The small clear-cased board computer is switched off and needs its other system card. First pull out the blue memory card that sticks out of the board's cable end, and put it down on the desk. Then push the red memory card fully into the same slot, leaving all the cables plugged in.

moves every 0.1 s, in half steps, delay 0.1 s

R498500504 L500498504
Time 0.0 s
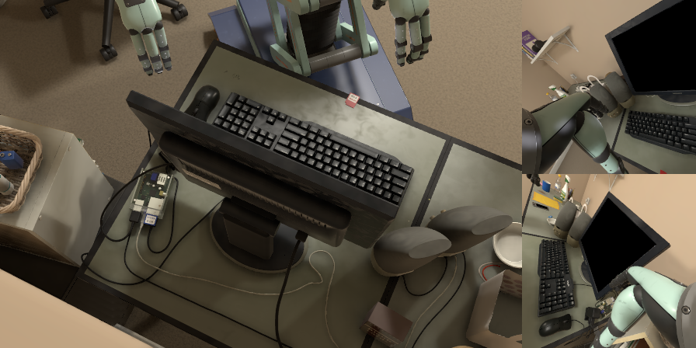C570 R450735398499600501533501406096t515488623i521606624m504606625r487607622e402742468 L554725394500600499467501594096t515512623i521394624m504394625r487393622e618691455

Rm500498500
Ri498500500m500481499r500489501
Ri496500500m500456485r500458494
Ri495500500m502444462r502436467
Rm502458456r503448447
Ri498500500m502481468r502477457
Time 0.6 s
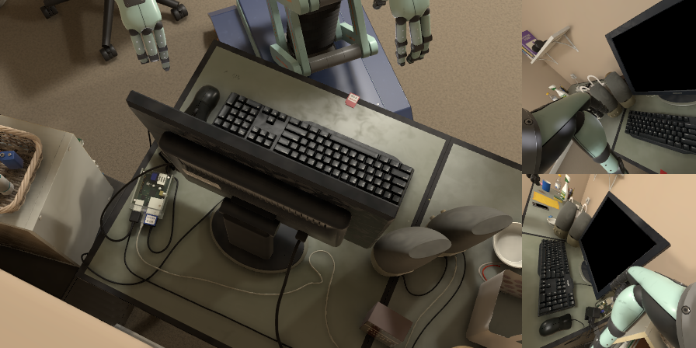C570 R450735398499600501533501406076t515488623i517605624m505553600r488551604e402742468 L554724394500600499467500594096t515512623i521394624m504394625r487393622e618691455

Rr501496478
Rm500499494r500499493
Ri499500500m500500495r500500495
R494508498496492504500t500503501i500496501r500501496
R488522493489482513500t500507501i500493501
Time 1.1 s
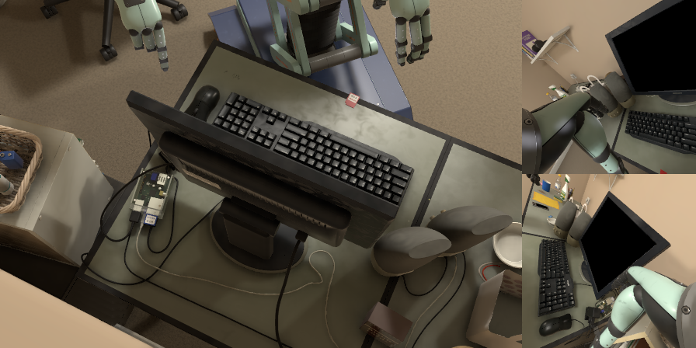C570 R450735398499600500534501406072t515488623i515605624m506543575r490540567e403743468 L554724394500600499467500594096t515512623i521394624m504394625r487393622e618691455

R484534491485474517500t500510501i500490501 L498500502
R481536489485472517500t500511500i500490500
R481536489485472517500t500509499i500490496
R481536489485472517500t500509495i500490491
R479538489483472517500t500511488i500490487
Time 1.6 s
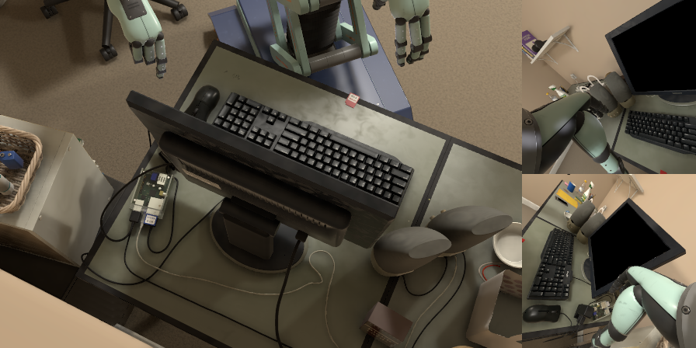C570 R445745394485598485556496417049t515502624i515588623m506543574r490540566e404753473 L554725394500600499467500594096t515512623i521394624m504394625r487393622e618691455

R479538489483472517500t501512484i501491486
R479536489485472519500t501509487i501491491
R481536489485472519500t500509493i501491496
R481538489485472517500t500509497i501490499
R479538487485472517500t500505499i500495500
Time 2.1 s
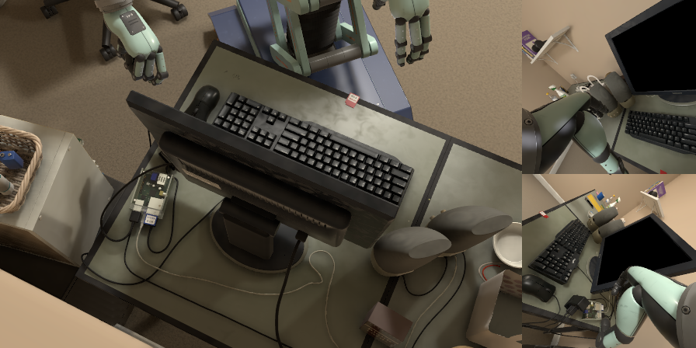C570 R440755389476591466577496436025t516518607i517573608m506543574r490540566e407762480 L554725394500600499467500594096t515512623i521394624m504394625r487393622e618691455

R479538485483472517500i500496500
R481540481483472517500t500501500e500504508
R482544471483474517500
R482546459483474517500t501503500
R485548443483478515500t500501499i500498499
